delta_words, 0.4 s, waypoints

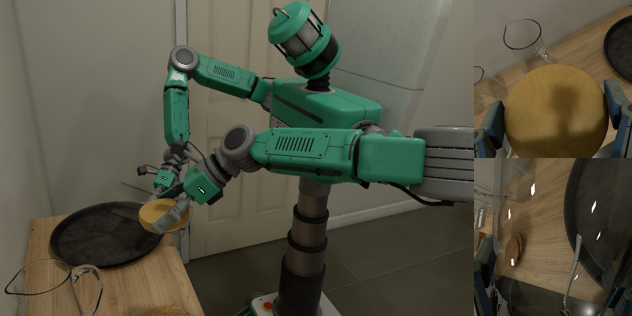R -232 584 910, -27 55 -79, -11 80 60, 103. L -137 393 619, -75 65 -6, -7 0 100, 97. Camera 701, 2 39 92, 100 -4 0

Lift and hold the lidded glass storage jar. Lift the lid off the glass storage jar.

R left 4 down 28 away 14 tipaway 2 tipright 17 close 10 L right 0 tipaway 0 close 10
